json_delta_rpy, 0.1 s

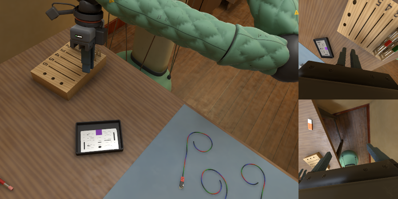R 822 -169 238, 0 0 -100, 0 -100 0, 110. L 648 234 92, 24 18 -95, -88 -38 -29, 14. Camera 952 579 581, -55 -25 -80, -60 79 16

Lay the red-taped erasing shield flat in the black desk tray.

{"right": {"position": {"x": 0.0, "y": 0.1, "z": 0.0}}, "left": {"position": {"x": -13.2, "y": -18.5, "z": 3.4}, "rotation": {"roll": -1.9, "pitch": 3.5, "yaw": -3.7}}}
